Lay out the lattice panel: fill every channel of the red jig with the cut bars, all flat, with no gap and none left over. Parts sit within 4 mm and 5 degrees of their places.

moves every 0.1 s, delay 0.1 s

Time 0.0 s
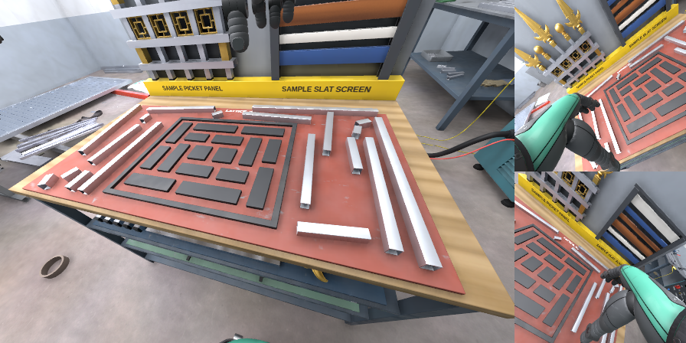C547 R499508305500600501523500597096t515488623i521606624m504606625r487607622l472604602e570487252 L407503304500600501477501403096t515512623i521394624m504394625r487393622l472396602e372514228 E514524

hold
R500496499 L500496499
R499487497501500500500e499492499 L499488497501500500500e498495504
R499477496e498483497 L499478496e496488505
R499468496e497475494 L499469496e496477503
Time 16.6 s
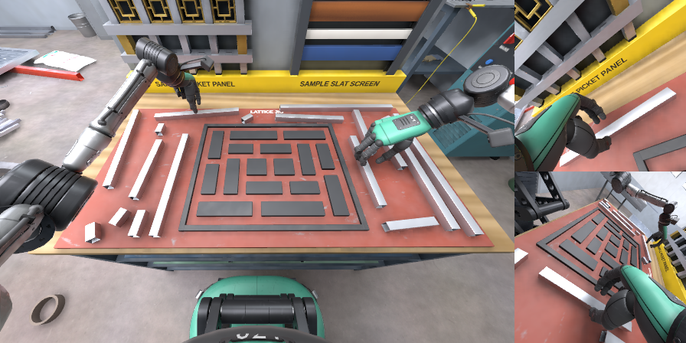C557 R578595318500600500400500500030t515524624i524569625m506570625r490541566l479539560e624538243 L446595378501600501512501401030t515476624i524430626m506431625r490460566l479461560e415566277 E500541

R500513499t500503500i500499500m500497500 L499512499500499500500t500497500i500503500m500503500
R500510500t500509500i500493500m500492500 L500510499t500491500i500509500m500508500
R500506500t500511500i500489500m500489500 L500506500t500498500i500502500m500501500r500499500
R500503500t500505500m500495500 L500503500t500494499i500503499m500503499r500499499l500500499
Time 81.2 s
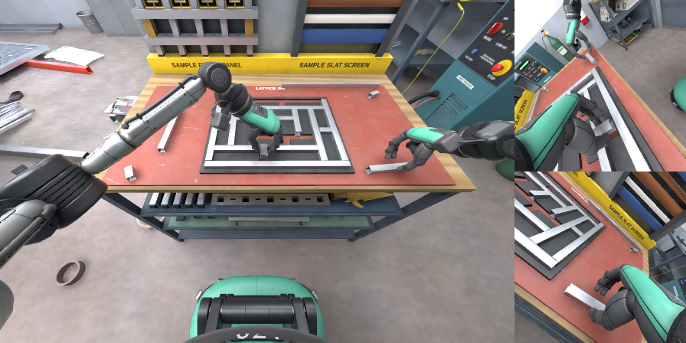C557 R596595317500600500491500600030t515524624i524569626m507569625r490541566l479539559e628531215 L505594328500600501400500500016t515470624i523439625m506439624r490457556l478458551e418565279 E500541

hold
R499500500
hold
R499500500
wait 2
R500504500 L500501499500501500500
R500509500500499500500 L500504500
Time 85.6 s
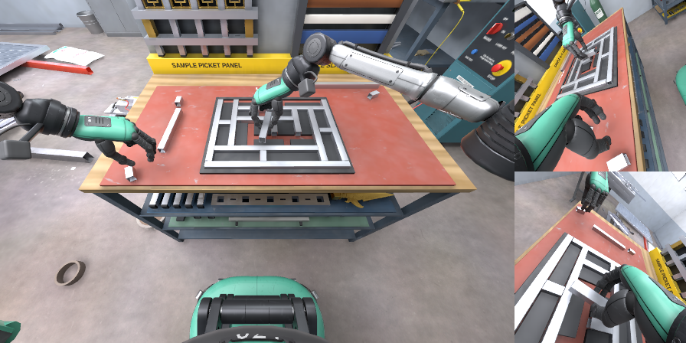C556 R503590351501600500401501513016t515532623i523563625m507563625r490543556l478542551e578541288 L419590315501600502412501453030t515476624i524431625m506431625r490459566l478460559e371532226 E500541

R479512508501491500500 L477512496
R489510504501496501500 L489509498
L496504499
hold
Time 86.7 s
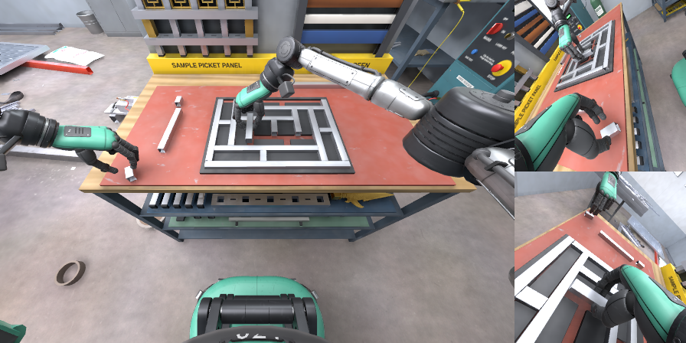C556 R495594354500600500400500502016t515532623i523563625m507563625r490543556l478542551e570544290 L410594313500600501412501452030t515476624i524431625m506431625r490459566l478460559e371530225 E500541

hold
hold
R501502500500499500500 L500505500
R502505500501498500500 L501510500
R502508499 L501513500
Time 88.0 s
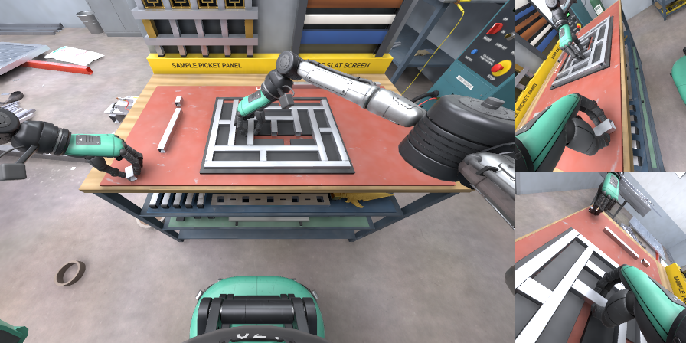C556 R496601354500600501400500500016t515532624i523562625m507563625r490543556l478542551e569546290 L410601314500600501412501452019t515472625i524438625m506438625r490460566l478460559e371532226 E500541

Lt500494499i500500499m500500499
Lt501488498i499502499m500501499r500499498l501500499
Rt500505499i500497499m499497499 L500497500t501483496i499503498m500502498r500500497l501500497
R501499500t500501500i500501500m500499500 L500491499t501487496i499506498m499505498r500500497
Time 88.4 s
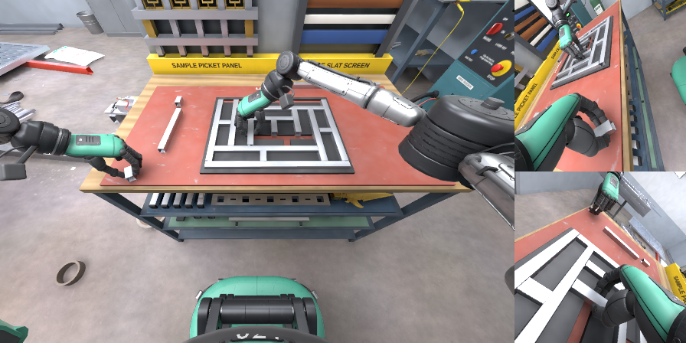C556 R496601354500600501400500500016t515531624i523562625m507563625r490543556l478542551e569546290 L410601314500600500412501452016t515469624i524438625m507438625r490460564l479460558e371532226 E500541

Rt500499500m500501500 L500482500t501488497i499507498m499506498r500500497
R500498500t500499500i500502500m500502500 L500474500t501489497m499507497r500500497l501500498
R500495500t500498500i500502500m500503500 L501473500r500500497l501499498
R500489500t500497500i500503500m500503500 L500478499
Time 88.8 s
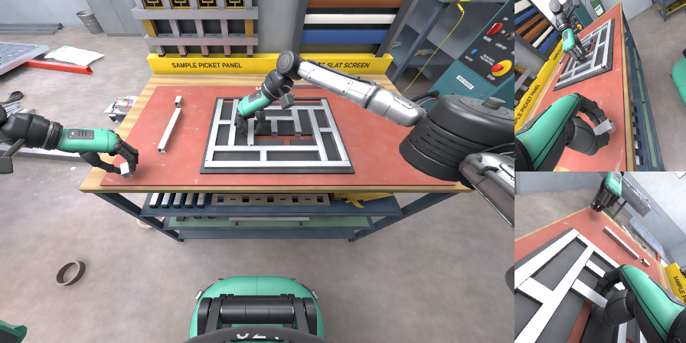C556 R496601354500600501400500500019t515530624i524564625m506564625r490543556l478542551e569546290 L410593314500600501412501452015t515469624i524439625m506438625r490460561l479460555e371529224 E500541

R500481500t500495500i500505500m500505500r500500503l501498502 L500487500m500505498r500500497l500500498
R500472500t500495500r500499503l500499503 L500494500
R500470499r500498507l501498506 Lr500499497l500500498
R500474500499499500500r500499504l500500504
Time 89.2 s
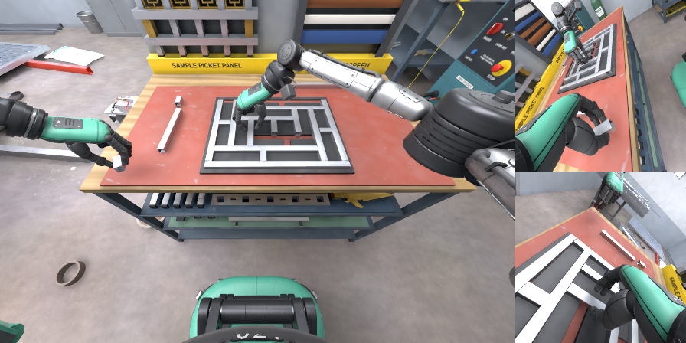C556 R496592354500600501400500500029t515525624i524569625m506569625r490542558l478541553e570542290 L410589313500600501412501452015t515469624i524439625m506438625r490460559l479460553e371528224 E500541

R500484499i500501500l500499502
Rr500500502l500500502 Lr499499499l500499499
hold
R500500500r500500502
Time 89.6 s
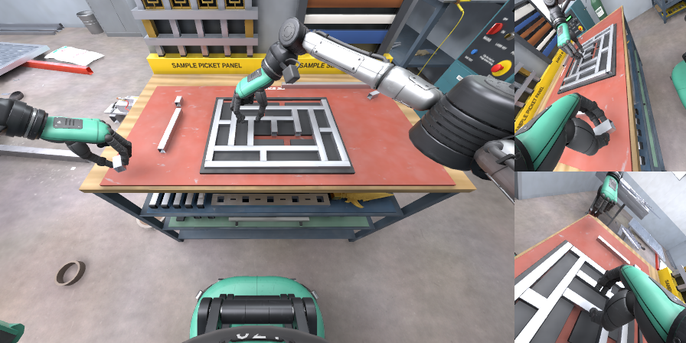C556 R496587353500600500400500499031t515524624i524570625m506570625r490541563l478540557e570540291 L410589313500600501412501452015t515469624i524439625m506438625r490459557l479459552e371528224 E500541

Rr500500502l500500501 Lr500498499l500499499
hold
B503500500
Rr500499501l501500501 B508500500
B515500500
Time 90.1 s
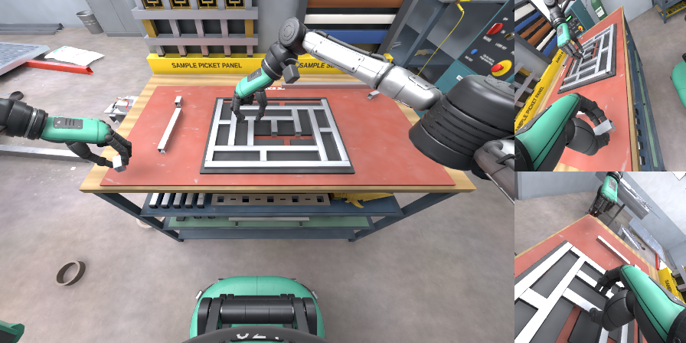C556 R495586354500600501400500499031t515524624i524570625m506570625r490541565l478540559e570540291 L410589314500600501412501452015t515469624i524439625m506438625r490457556l478458551e371528225 E500541

Rl501499501 B521500500
B527500500
L500500501 B531500501
B534500501
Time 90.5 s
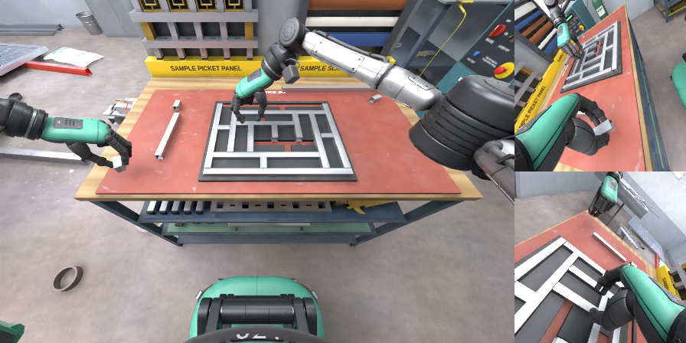C556 R495587354500600501400500500031t515524624i524570625m506570625r490540566l479539560e570540293 L410589313500600501412501452015t515469624i524439625m506438625r490457556l478458551e371528226 E500541

B537501501
B539501500
B539500500
B538500500
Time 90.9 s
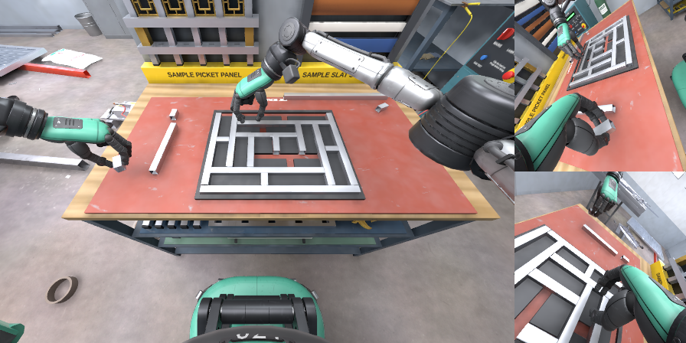C557 R496587353500600500400500500031t515524624i524570625m506570625r490540566l479539560e570540291 L410589313500600501412501452015t515469624i524439625m506438625r490457556l478458551e372528224 E500541

B536500501
B533500501
B529500500
B525500500
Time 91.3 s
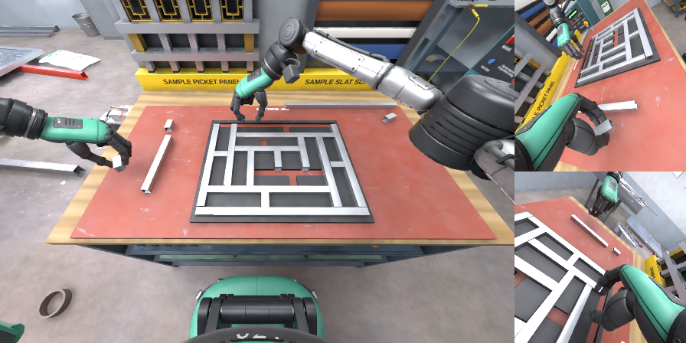C557 R496587353500600500400500500031t515524624i524570625m506570625r490540566l479539560e570540292 L410589313500600500412501452015t515469624i524439625m506438625r490457556l478458551e371528225 E500541

B519500500
B513500500
B507500500
hold
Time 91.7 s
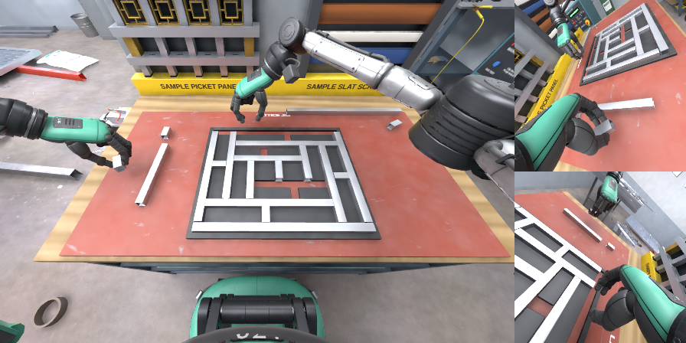C557 R496587353500600500400500500031t515524624i524570625m506570625r490540566l479539560e570540290 L410589313500600500412500452015t515469624i524439625m506438625r490457556l478458551e371528224 E500541

hold
hold
hold
hold
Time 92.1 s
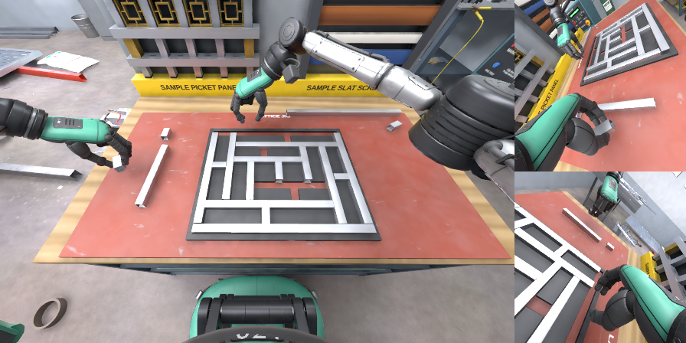C556 R495587354500600500400500499031t515524624i524570625m506570625r490540566l479539560e570540291 L410589314500600501412501452015t515469624i524439625m506438625r490457556l478458551e371528224 E500541

R510500503500505500500i500501500 L510500502500501500500
R521500506500511500500t500504500i500499500m500499500r500500499l500500499 L522499504500503500500
R532500510500517500500t500500501r500501500l500501500 L536499507500506500500
R537500512500519500500t500502500i500499500 L545499509500507500500
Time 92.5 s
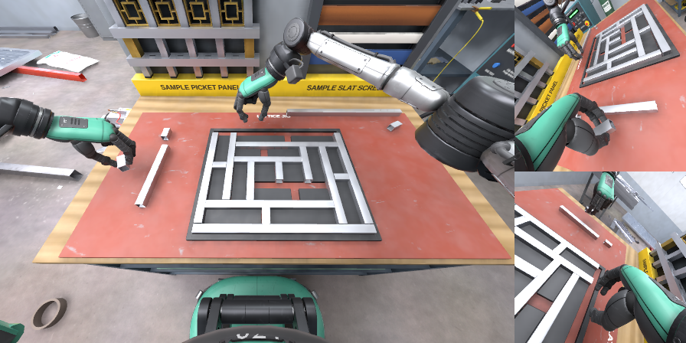C556 R501587355500600500400500509029t515526624i524570625m506569625r490540566l479539559e576541289 L416589315500600500411501455015t515469624i524439625m506438625r490457556l478458551e372534227 E500541

R539501513500521500500t500499500r500500501 L553500510500508500500
R539501513500521500500t500499500m500501501e529495489 L557499511501508500500
R539501513500521500500l500499500e526494488 L559499511501508500500
R540500513500521500500e524494488 L558499512500508500500
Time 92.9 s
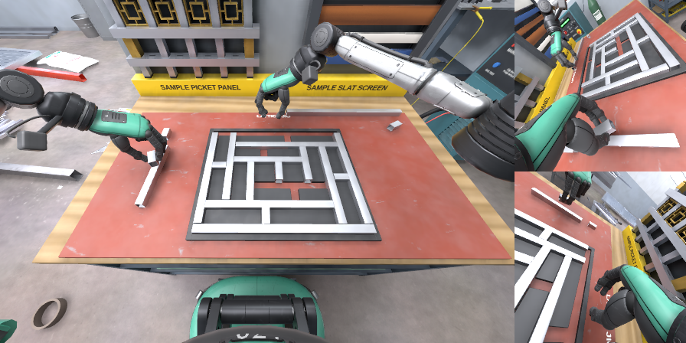C557 R516587360500600500407500537029t515525624i524570625m506569625r490540566l479540560e588539284 L437589319501600501406501465015t515469624i524439625m506438625r490457556l478458551e377551240 E500541

R539501512500521500500 L558498512500509500500
R539502512500521500500 L559500511500509500500
R539501513500521500500 L559499511501509500500
R539501513500520500500 L558500511501508500500
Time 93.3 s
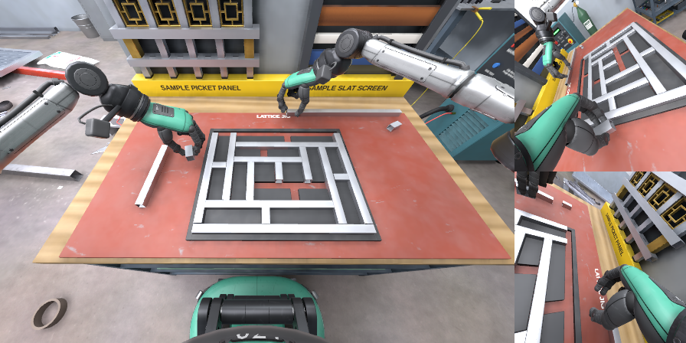C556 R532588365500600500422499562030t515524624i524570625m506570626r490540566l479539560e596538280 L460589323500600500403500476015t515469624i524439625m506438625r490457556l478458551e390561258 E500541

R539500513500520499500 L558499511501508500500e537509538
R539501513500521499500e512493492 L558499511500508500500e539505536
R539501513500521500500 L558500511500509499500
R539501513500521500500 L557502511501509499500
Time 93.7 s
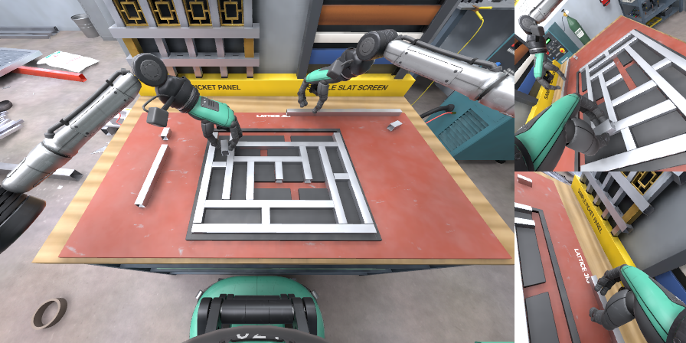C557 R548588370500600500443500582030t515524624i524570625m506570626r490540566l479539560e601536276 L483588328500600500401500488015t515469624i524439625m506438625r490457556l478458551e406564272 E500541

R540501513500521500500 L551506509501508500500
R539500513500521499500 L542510508501506500500
R539500512500521499500 L528512505
R538501512500521499500 L515512503500502499500
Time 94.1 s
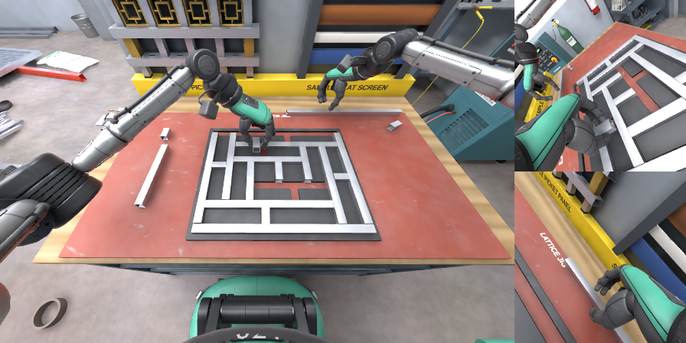C557 R564588376500600500469500595030t515524624i524570625m506570626r490540566l479539560e603536275 L502591332500600500400500498015t515469624i524439625m506438625r490457556l478458551e420565280 E500541

R538506513501521500500e500497500 L505507501
R536510513501520500500
R527513509500514499500
R515514504500508499500
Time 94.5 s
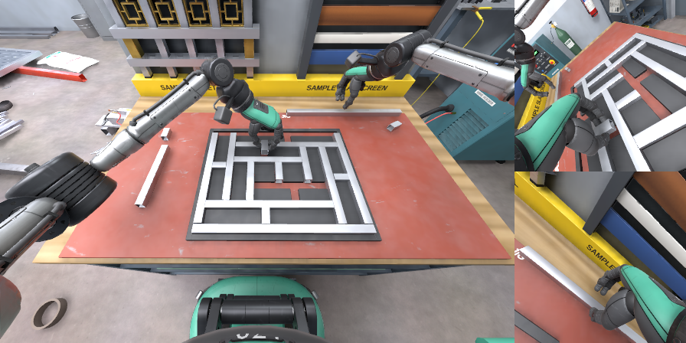C556 R579591381499600501497499600030t515524624i524570625m506570626r490540566l479539560e602536275 L505594333500600500400500499015t515469624i524439625m506438625r490457556l478458551e422566280 E500541

R506509502
R502504500500501500500
hold
hold
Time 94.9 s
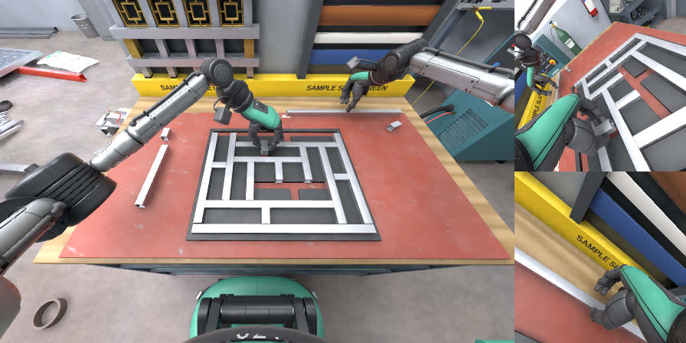C556 R581595381500600500501500600030t515524624i524570625m506570626r490540566l479539560e602537275 L505594333501600500400501499015t515469624i524439625m506438625r490457556l478458551e422566280 E500541

R500499500
R500501500 L500501500
R499506500 L500502500
R499510499 L500505499500501500500
R499512499 L500507499
R500511500t500506500i500496500m500493499 L500509500
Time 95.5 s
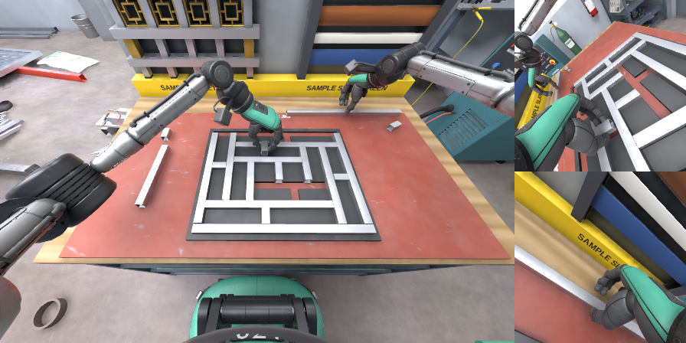C556 R581598381500600500501500600030t515524624i524570625m506570626r490540566l479539560e602538276 L505596332501600500400501500015t515469624i524439625m506438625r490457556l478458551e422566280 E500541

R500509500t500511500i500490500m500488499 L500508500
R500505500t500508500i500492501m500495500 L500508500
Rt500504499i500499500m500499500r500500499l500500499 L500509499
Rt501508497i499500499m499498498r500500497l500500498 L500508499
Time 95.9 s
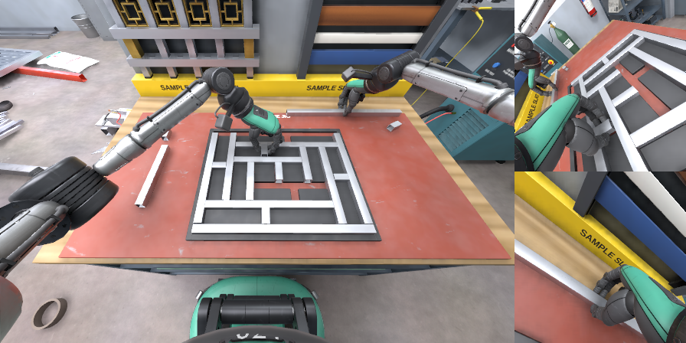C556 R581601381500600500501500600017t515530625i524563626m507563626r490540566l479539560e601539276 L505599333501600500400501500015t515469624i524439625m506438625r490457556l478458551e422568279 E500541

Rt501512496i499498498m499495497l501500497 L500505500
Rt501510497i499496499r500500497
Rt501510497i500494498m500492497r500500497l501501497
Rm500493498
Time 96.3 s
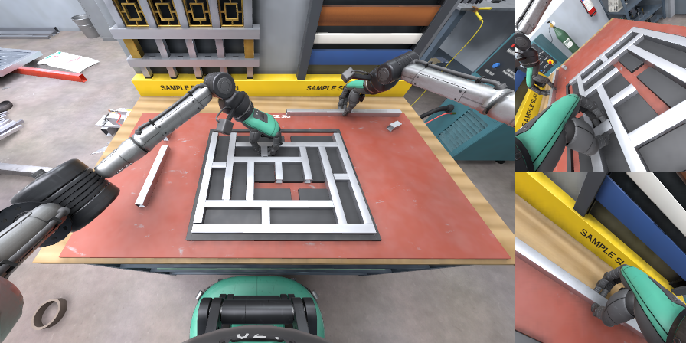C556 R581601381500600500501500600016t515533624i523564625m506563625r491540563l479539557e601539276 L505601333501600500400501500015t515469624i524439625m506439625r490457556l478458551e422568279 E500541

R500498500r500500497l500500498 Lt500491498i499505499m500504499
R500492500i499496499r500500497l500500498 L500500500t500497500i500502500m500501500
R498483500 Lt500501500i500499500m500499500
R492475497t501511497r499501497l500501498 L500499500t500501500
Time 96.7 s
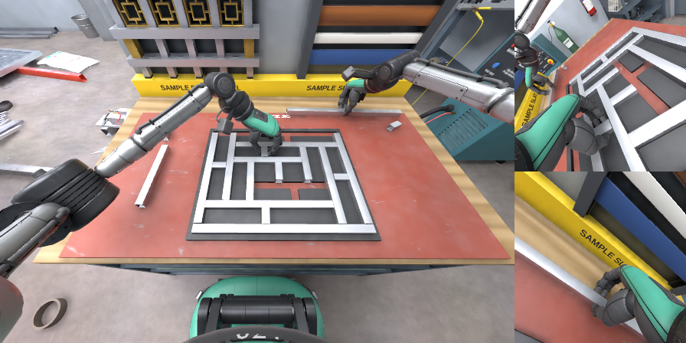C556 R581598381500600500501500600016t515532624i523563625m506563625r491540559l479540554e602538276 L505600332500600500400500500017t515470625i524438626m506438625r490457556l478458551e422568279 E500541

R482472493 L499498500t500502499i500498499m500498499
R469477487e504487497 L499492500t500503500i500497500m500498500
R457484482r500501499l500501499e502489499 L498485500t500505500i500495500m500495500r500501501l500501501
R450493479e499493501 L492478498i500495500m500495500r500501502
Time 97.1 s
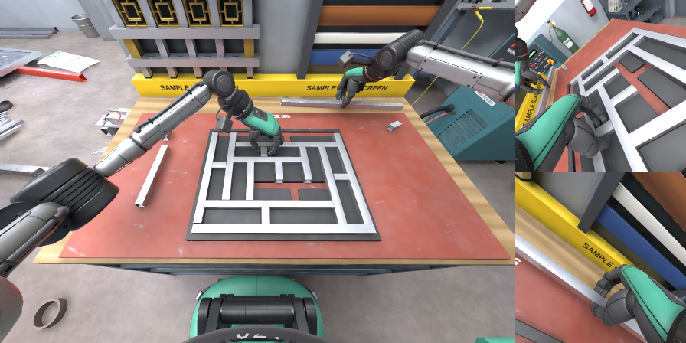C556 R570589377500600501501499600016t515532624i523563625m506563625r490541557l478541552e603534275 L505598333501600500400501500023t515473624i524434625m506435625r490457556l478458551e422567279 E500541

R448498479e496497504 L482475495i500497500m500496500r500502506l501502505
R448499480t500510497r500501499l500501499e493497506 L467477492t500501500r500501504l501501504
R448499479e490498508 L454485489500501500500r500503504l501502506
R448499479e488498509 L446493488r500502503
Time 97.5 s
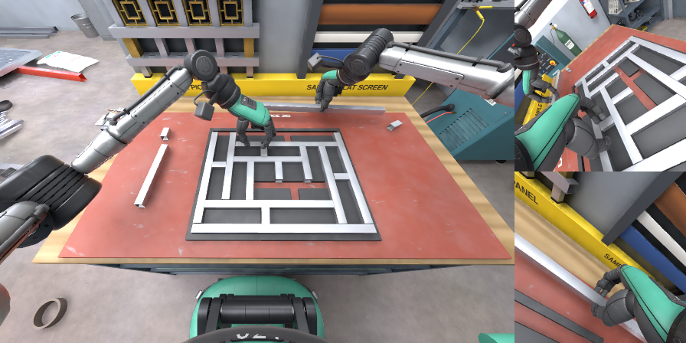C557 R549589369500600501501499600016t515532624i523563625m506563625r490542556l478542551e601532276 L493589330501600501400501500029t515476624i524431625m506431625r490460561l479460556e412565276 E500541

R447499479500499500500e485499511 L445498487500502500500r500501503l500501504
R449501479e482500513 L446501487l500500502
R450501480e480500513 L446500487r500500502
R455504481e480502512 L446500487r500499501
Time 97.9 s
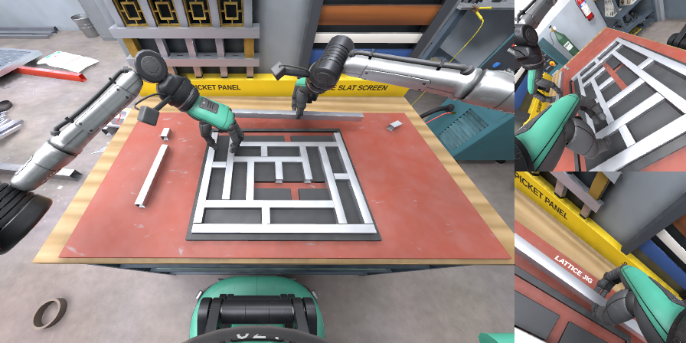C557 R528589361500600501500499600016t515532624i523563625m506563625r490542556l478542551e594532281 L472589325501600501400501502030t515476624i524431625m506431625r490461564l478461559e397563265 E500541

R462507484e481503511 L446500487499501501500r500499501
R474510489 L446500487r500499501
R485510494 L446501487
R494506498 L446501488e474481469
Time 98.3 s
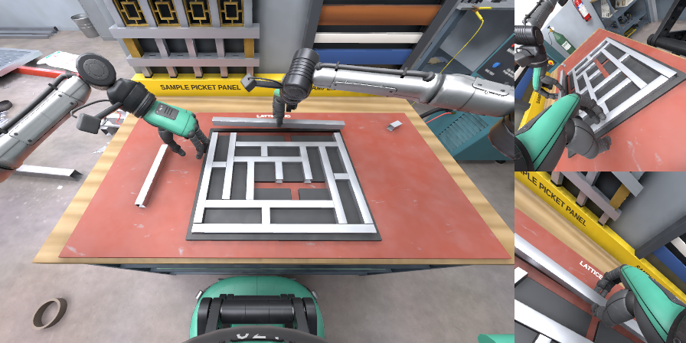C557 R517593356500600501500499600016t515532624i523563625m506563625r490542556l478542551e588534285 L450589319500600501400500503030t515476624i524431625m506431625r490460566l479461559e385559253 E500541

L447503487500501500500
L452505489
L460509490i500499500
L473511493
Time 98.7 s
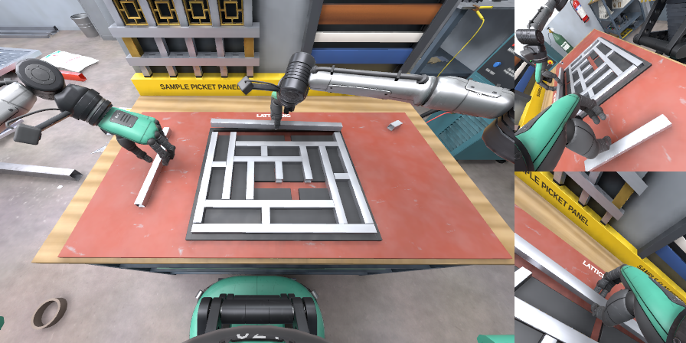C557 R516593356500600501500499600016t515532624i523563625m506563625r490542556l478542551e588534285 L431591315501600502400501503030t515476624i524431625m506431625r490460566l479461559e378551242 E500541

L485511496
L494507498
hold
L500500500
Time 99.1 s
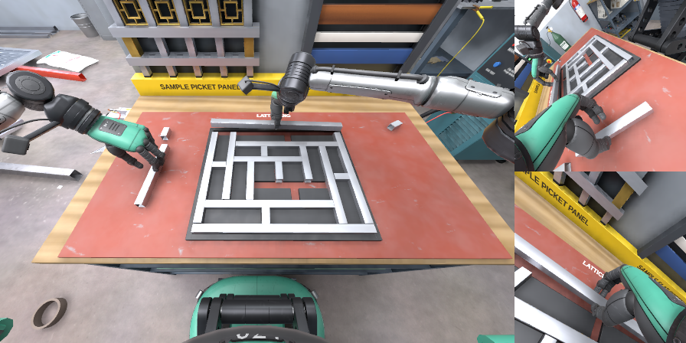C557 R516593356500600500500500600016t515532624i523563625m506563625r490542556l478542551e588534285 L426594314500600501400500503030t515476624i524430625m506431625r490460566l479461559e376550239 E500541

hold
hold
R500502499500498499500 L500505500
R500505499t499510497m500493497r500501500 L501510500
R500508499500498499500 L501513500
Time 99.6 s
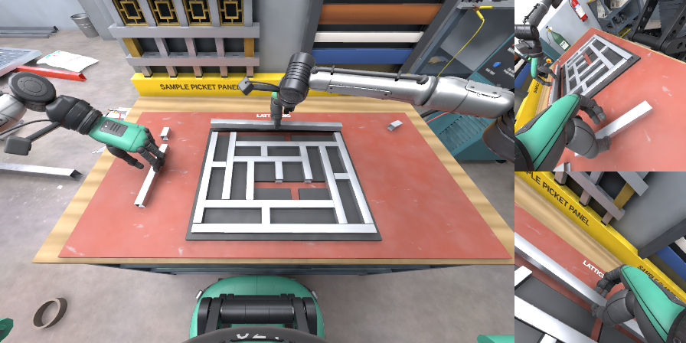C557 R516594356501600500499500600016t515532624i523563625m506563625r490542556l478542551e588534285 L427596314500600501400500503030t515476624i524430625m506431625r490460566l479461559e377551239 E500541

R500508500 L500512500t500497500i500502500m500502500
R500508499 L500510500t500492500i500508500m500508500
R500508497 L500507500t500494500i500507500m500505500
R500509497 Lt500495499i500502500m500502500r500500499l500500499
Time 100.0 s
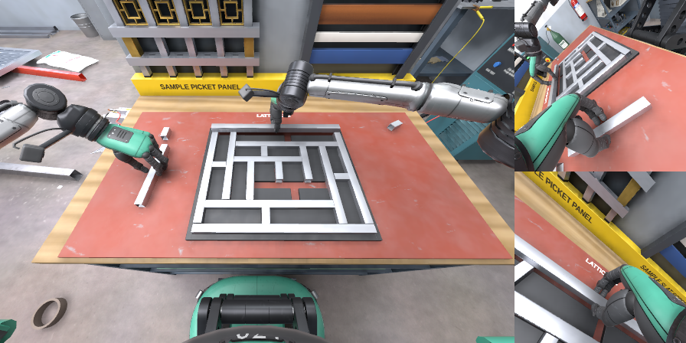C557 R516598355501600500498500600016t515532624i523563625m506563625r490543556l478542551e588536285 L427600314500600501400500503019t515470624i524436625m506436625r490460566l479461559e377552239 E500541

R500509499 L500501499t501491498i499503499m500503499r500500497l501500498
R500506500 Lt501487496i499505498m500505498l501500497
Lt501489497m500506498r500500497
Lr500500497l501500497
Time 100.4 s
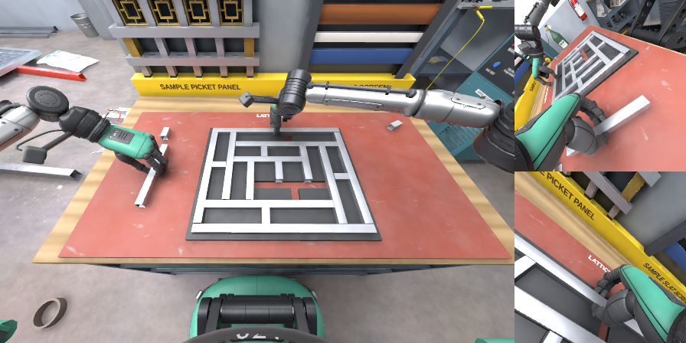C557 R516600355501600501498499600016t515532624i523563625m506563625r490543556l478542551e587537285 L427600314500600501400500503016t515467624i523437625m506436625r490460563l479461557e377552239 E500541

Lr500500497
Lr500500497l500499498
Lr500500497l500500498
Rt500507498i500497499m500495498 L500498500
